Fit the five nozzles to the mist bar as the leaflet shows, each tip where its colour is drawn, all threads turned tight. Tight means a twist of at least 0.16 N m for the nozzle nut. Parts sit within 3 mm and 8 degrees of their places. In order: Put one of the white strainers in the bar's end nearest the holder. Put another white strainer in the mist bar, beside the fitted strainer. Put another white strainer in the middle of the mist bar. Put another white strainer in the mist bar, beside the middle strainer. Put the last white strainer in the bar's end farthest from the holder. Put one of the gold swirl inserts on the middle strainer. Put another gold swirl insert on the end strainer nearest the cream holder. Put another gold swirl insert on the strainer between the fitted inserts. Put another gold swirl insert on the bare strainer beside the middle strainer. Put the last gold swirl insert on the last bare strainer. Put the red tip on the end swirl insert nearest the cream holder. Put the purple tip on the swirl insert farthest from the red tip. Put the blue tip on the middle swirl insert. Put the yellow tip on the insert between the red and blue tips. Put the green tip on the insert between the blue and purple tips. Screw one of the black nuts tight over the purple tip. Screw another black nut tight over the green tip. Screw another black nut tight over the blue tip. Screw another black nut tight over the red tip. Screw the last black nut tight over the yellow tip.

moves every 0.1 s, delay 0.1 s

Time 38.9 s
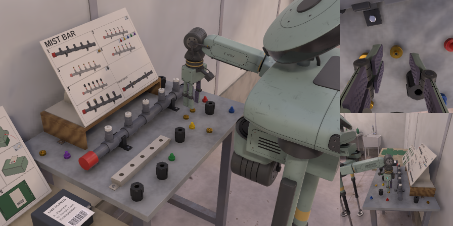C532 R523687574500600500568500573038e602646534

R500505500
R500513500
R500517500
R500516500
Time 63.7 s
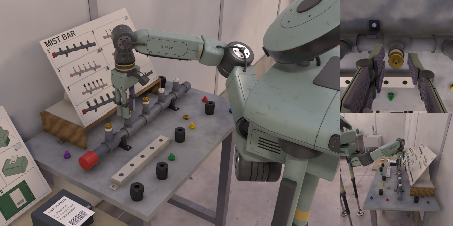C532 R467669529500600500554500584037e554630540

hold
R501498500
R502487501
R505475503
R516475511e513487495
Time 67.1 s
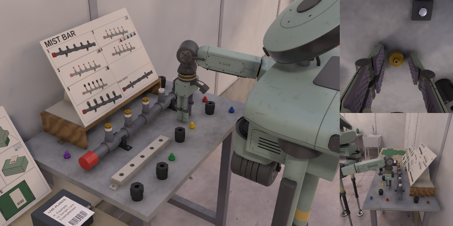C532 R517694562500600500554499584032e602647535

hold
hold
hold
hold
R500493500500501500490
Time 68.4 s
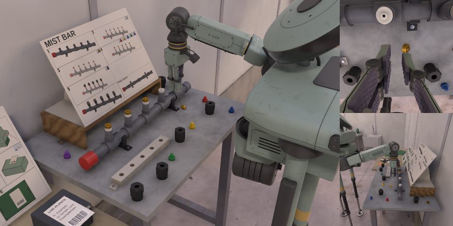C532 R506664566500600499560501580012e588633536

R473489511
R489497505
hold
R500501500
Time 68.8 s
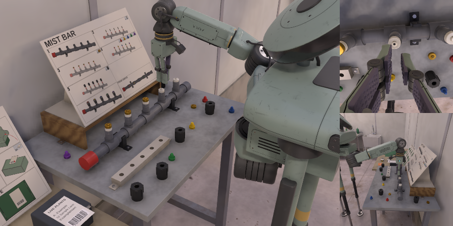C532 R497660570500600500561500579013e575629538

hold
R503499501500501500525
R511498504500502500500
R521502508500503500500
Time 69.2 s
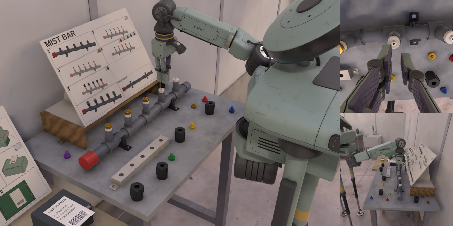C532 R497660570500600500562500578014e576629538

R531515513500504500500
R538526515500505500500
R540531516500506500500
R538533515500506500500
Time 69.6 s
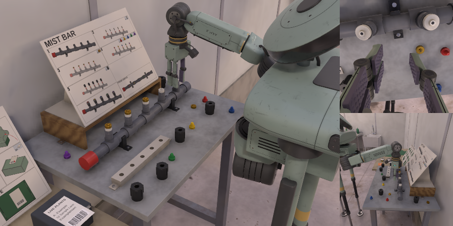C532 R511667575500600500567500574038e585633537

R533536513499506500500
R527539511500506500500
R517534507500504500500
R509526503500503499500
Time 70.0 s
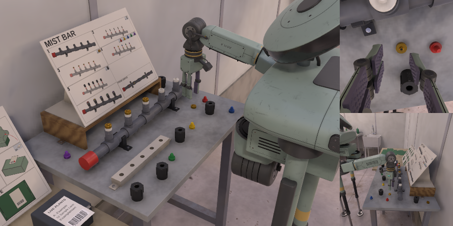C532 R523682581499600500573500568038e598641535

R503513501
hold
hold
R500508500
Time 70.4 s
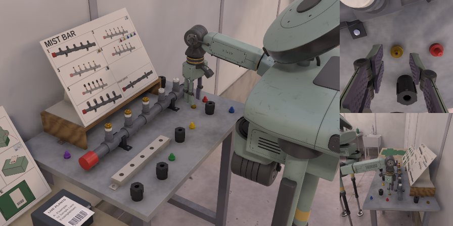C532 R525687581500600500574500567038e600645535

R500517500
R500519500500500501500
R500514500
R500508500
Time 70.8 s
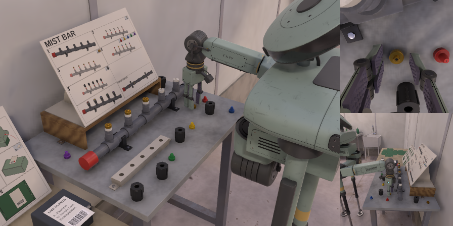C532 R525693581500600500574500567038e601648535

hold
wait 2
R500500500500500500475
hold
hold
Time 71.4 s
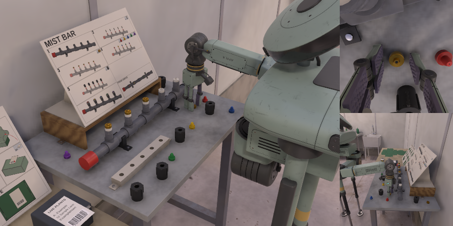C532 R525694581499600500574500567038e601649535

hold
hold
hold
hold
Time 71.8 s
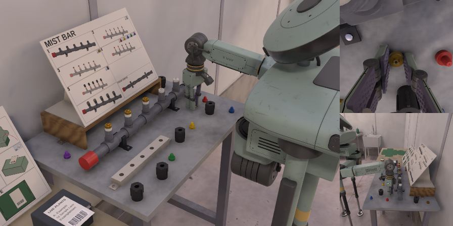C532 R525694581499600500574500567020e601649535

hold
R500493500500500500490
R499481500500499500500
R496468499500497500500
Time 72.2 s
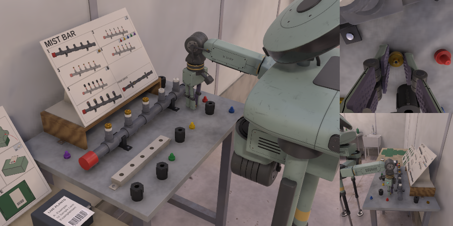C532 R525692581499600500574500567020e601648535

R492458498500496500500
R486455495500496499500
R480458493500496499500
R472462491500495500500
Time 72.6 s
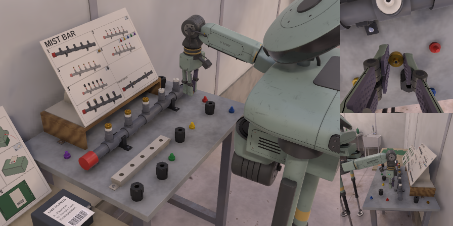C532 R520675580500600500570500571020e596641536

R465468489500495500500
R460475487500495500500
R457482486500495500500
R460487487500496500500e468488503
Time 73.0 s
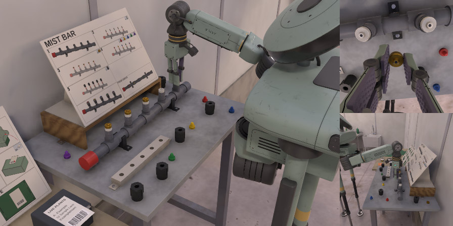C532 R506663575500600500565500576020e584633538

R467492489500497500500
R478495492
R490498497
hold
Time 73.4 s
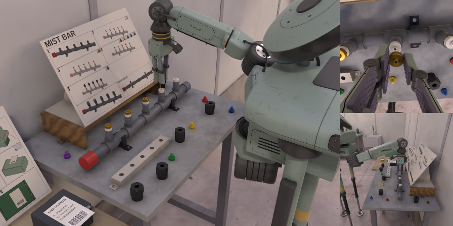C532 R494660571500600500562500578020e573629539

hold
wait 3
R501501501
hold
hold
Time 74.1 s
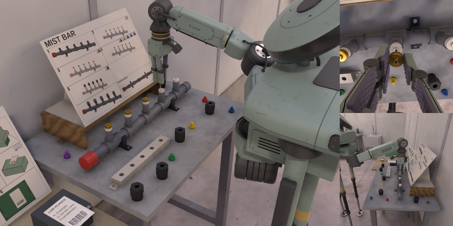C532 R494660571500600500562500578020e572629539

hold
R500507499
R500514499
R500517500
R500515500
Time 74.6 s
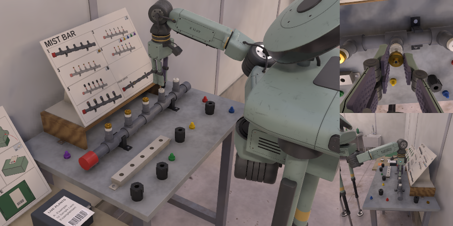C532 R494664571500600500562500578020e573632539

R500512500
R500509500
R500505500
hold
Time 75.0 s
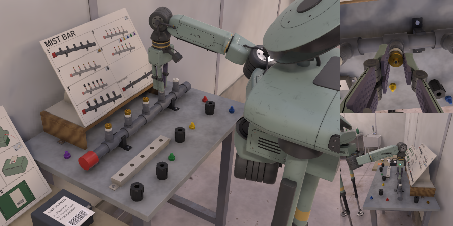C532 R494668571500600500562500578020e574633540

hold
R500501500500499500518
hold
R500501500500500500500
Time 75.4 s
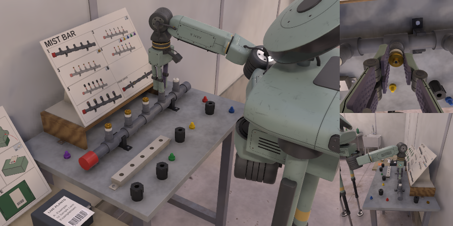C532 R494669571500600500562500579021e575634540

hold
hold
hold
R500494500
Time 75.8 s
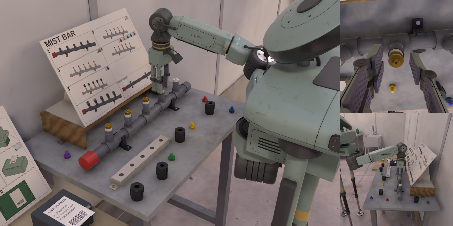C532 R494669571500600500562500578038e575634540

R500484500
R500482500
hold
hold
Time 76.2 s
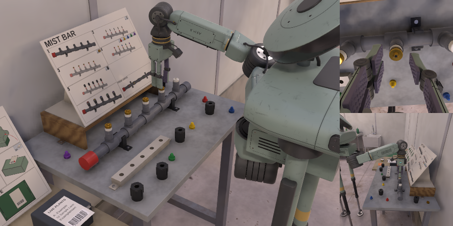C532 R494663571500600500562500578038e574632539

hold
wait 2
B501497500
B502490500
B503483500
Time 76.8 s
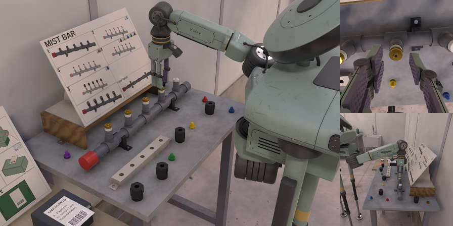C532 R494663571500600500562500578038e573631540

B503476500
B504470500
B506465500
R500500501 B507462499
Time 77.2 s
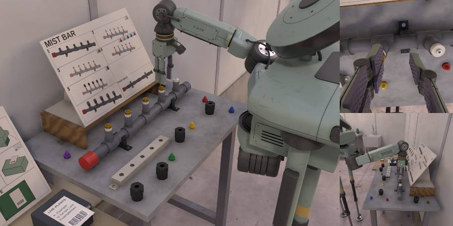C532 R498663579500600500562500578038e577631548

B507460499
B507458500
B507458500
B507460500
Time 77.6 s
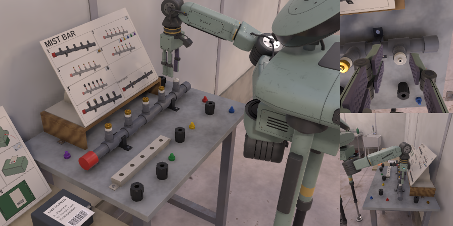C532 R504663595500600500562500578038e584631563

B506462500
B506465500
B505470499
B504476499
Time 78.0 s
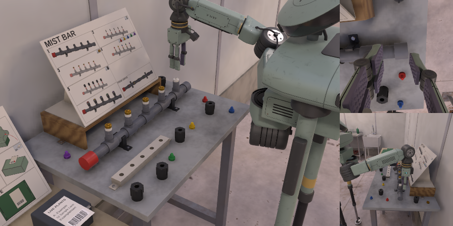C532 R511663610500600500562500578038e590631578

B503482500
B502489500
hold
hold
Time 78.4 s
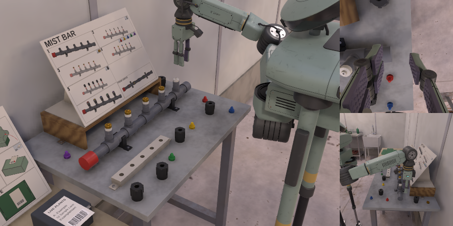C532 R514663618500600500562500578038e594631586

hold
hold
hold
R488506506500503500500
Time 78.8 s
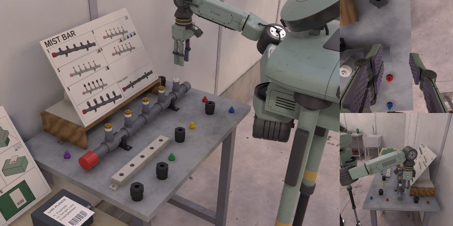C532 R514663618500600500562500578038e594631586

R474514513500506500500
R462522519500509500500
R458526522500510500500
R457526523501511500500
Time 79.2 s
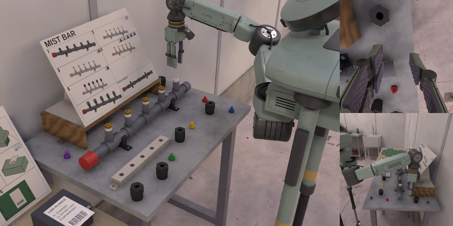C532 R505668622500600499568500573038e584633588

R455527524501511500500
R455527523501511500500
R455527523501511500500
R461523520501509501500
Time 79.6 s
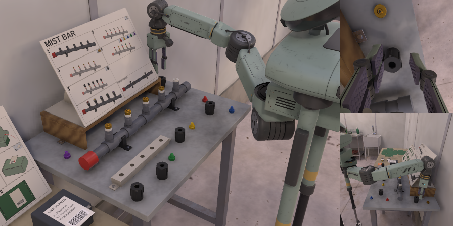C532 R487679632501600499578500562038e562639588

R470519516501507501500
R484510509502504500500
R494504504502502500500
hold
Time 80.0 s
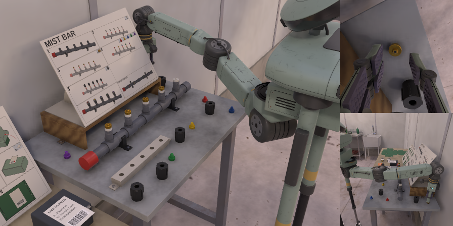C532 R474687638501600499584500554038e543644583

hold
R499508500
R499516500
R500519500
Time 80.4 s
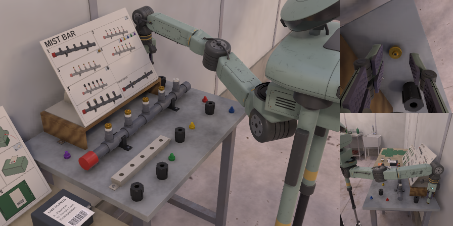C532 R474688638500600500585500553038e544644583

R501514501
R500508500
hold
hold
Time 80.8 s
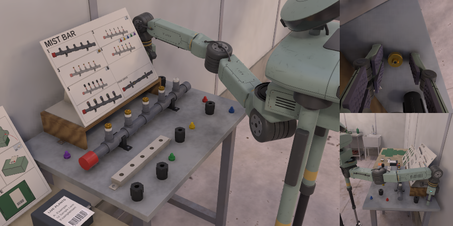C532 R474694638500600500585500553038e546647585

hold
hold
hold
R500499500
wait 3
R500500500500500500475
hold
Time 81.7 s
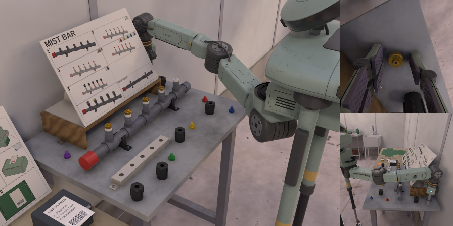C532 R474694638500600500585500553038e545647585

hold
hold
hold
hold
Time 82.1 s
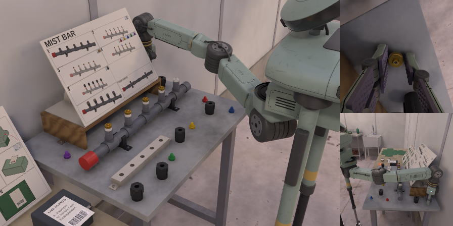C532 R474694638500600500585500553021e545647585

hold
hold
R502493498500499500490
R506479495500497500500
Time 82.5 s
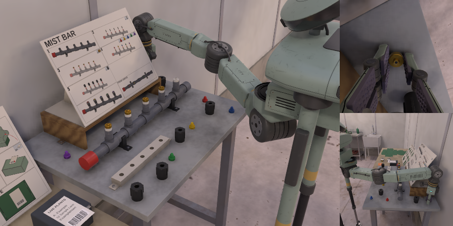C532 R474694638500600500585500553020e545647585

R516468490500495501500
R528465482500492501500
R537466477499490500500
R540466474499490499500
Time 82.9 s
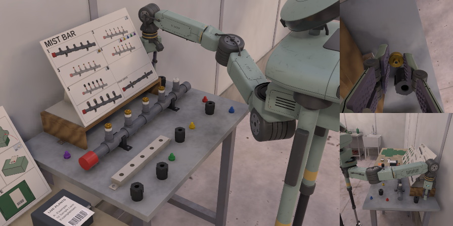C532 R482681633499600501580500561020e556641587

R539467472499490499500
R537468471499490499500
R535470467498490500500
R530474461498490500500
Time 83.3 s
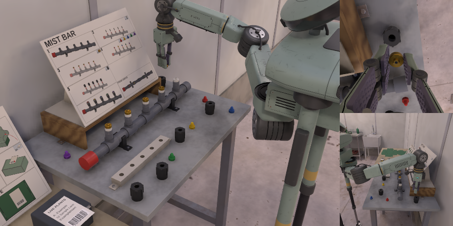C532 R498668621500600502570499571020e576633588

R523480454499490499500
R515485448499490499500
R508491449499491499500
R503497457498493500500
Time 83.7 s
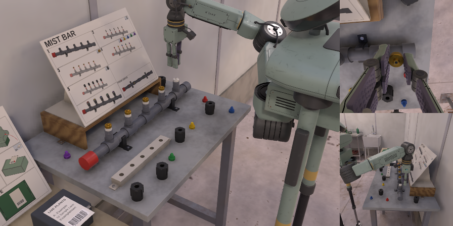C532 R507660602499600502559499581020e590629585

R500500471498495500500
R499500486e501496498
Re500497499
hold
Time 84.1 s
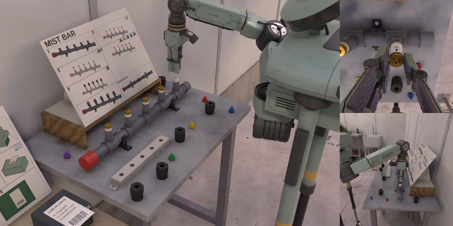C532 R507659592500600500554500584020e593628585

hold
R500507501
R500514501
R500518501
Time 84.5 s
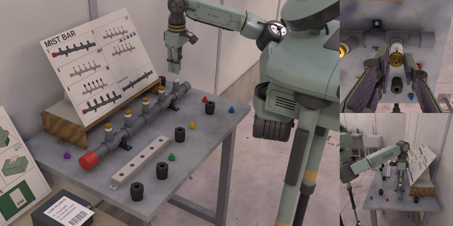C532 R507661592500600500554500584020e593628585

R500516500
R500512500
R500509500
hold
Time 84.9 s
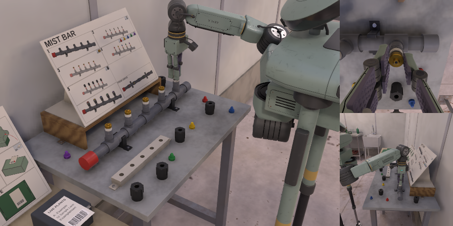C532 R507667592500600500554500584020e594631586

hold
hold
R499501500500500500518
hold
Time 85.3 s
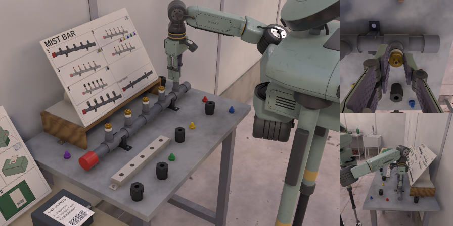C532 R507668592500600500554500584020e594632586

hold
R500501500
hold
hold
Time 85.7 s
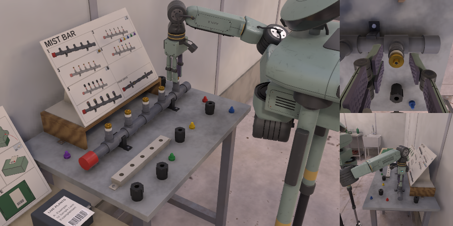C532 R507668592500600500555500584038e594632586

R501493500
R503481500
R514475501
R530479501
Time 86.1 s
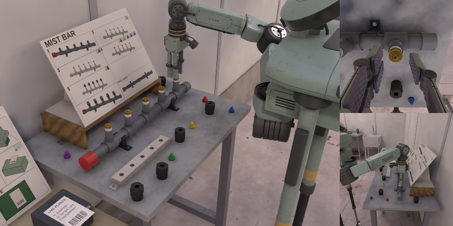C532 R508663592499600500554500584038e594630586

R543489501
R549499502e543505489
R546512502e543511489
R540526501
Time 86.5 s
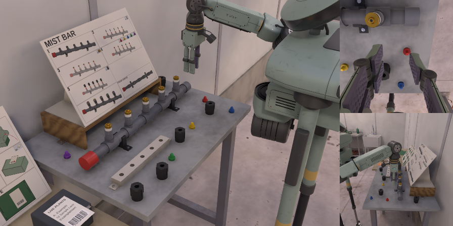C532 R525660593499600501555500584038e607630582

R530538500
R518545501e522523497
R508544500e516509494
R503537500e510501494
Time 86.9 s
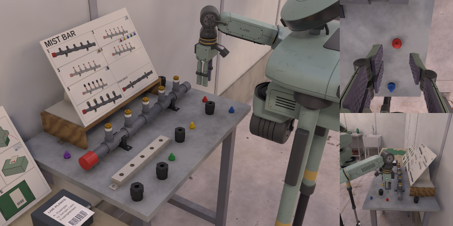C532 R536676593499600500554500584038e621639579

R501523500e504502498
R500510500e501502500
hold
hold
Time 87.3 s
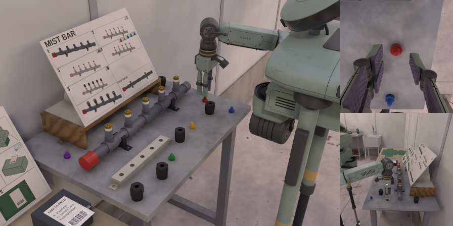C532 R536684593500600500554500584038e624640578

R500510500
R501521500
R501525500
R500520500
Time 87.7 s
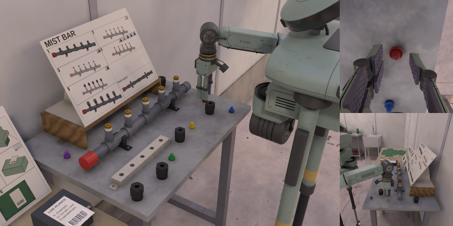C532 R537690593500600500555500584038e625642578

R500511499
R500504500
R500500500
hold
R500500500500500499475
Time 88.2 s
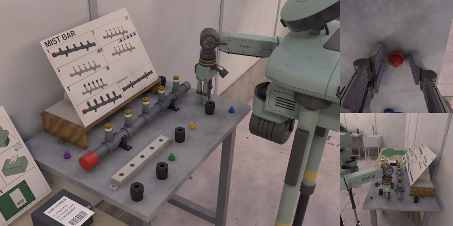C532 R537694593500600500555500584038e625645579

R500500500
hold
hold
hold
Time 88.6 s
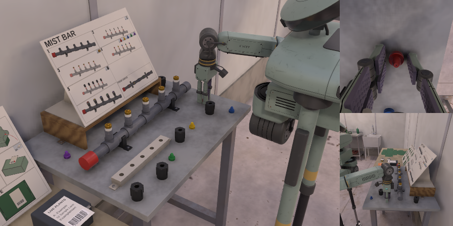C532 R537694593501600500555500584023e625645579

hold
hold
hold
R499497500500500500490
R497485498
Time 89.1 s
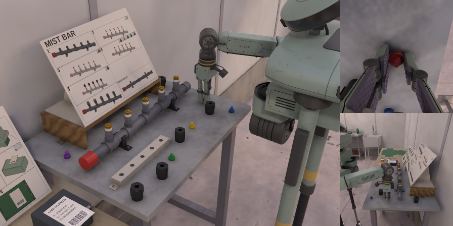C532 R537694593500600500555500584020e625645579

R493473493
R482470482
R471475470
R464481464e468478508
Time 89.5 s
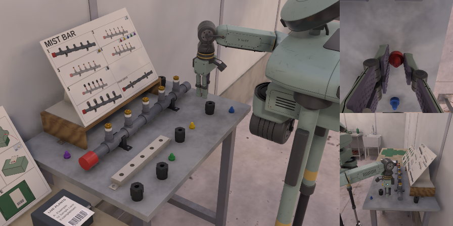C532 R533685590500600500555500584020e621640580

R462483462e465478507
R462485462e462479506
R462485461e460481505
R462485461e456490508
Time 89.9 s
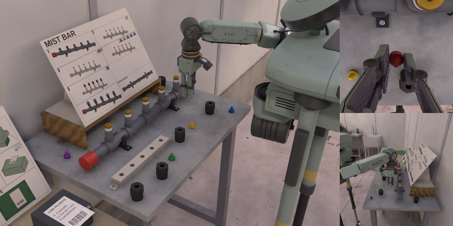C532 R518678574501600501555499584020e606630582

R462485462e452498509
R461485462e451494504
R461485462e449494501
R462484462e447497499
